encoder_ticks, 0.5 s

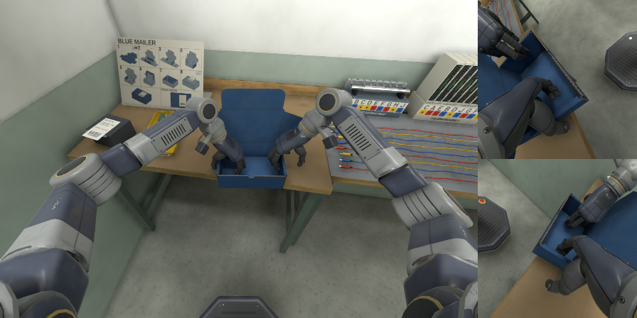R joints 35 68 -63 72 82 -93 -57, 529 -165 911, -1 -19 -98, 4 98 -19, 57, tips 15 11 124, 24 83 125, 7 83 125, -10 40 66, -22 39 60. L joints 17 73 -75 63 85 -82 -53, 537 46 876, 3 27 -96, 9 96 27, 57, tips 15 -9 124, 23 -81 125, 6 -82 125, -10 -41 65, -21 -40 59. Torso joints 545. Base. Head 0 48. Camera 113 -1 1404, 67 0 -75, 0 -100 0
2450,2817,1330,2871,2982,994,1402,57,15,11,124,24,83,125,7,83,125,-10,40,66,-22,39,60,2246,2876,1200,2769,3010,1113,1443,57,15,-9,124,23,-81,125,6,-82,125,-10,-41,65,-21,-40,59,545,0,0,2048,2048,2595

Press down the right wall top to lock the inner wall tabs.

2458,2789,1324,2860,2970,1013,1373,57,15,11,124,24,83,125,7,83,125,-10,40,65,-21,39,60,2241,2876,1196,2761,3008,1112,1439,57,15,-10,124,24,-83,125,6,-82,125,-10,-41,65,-21,-40,58,544,0,0,2048,2047,2593
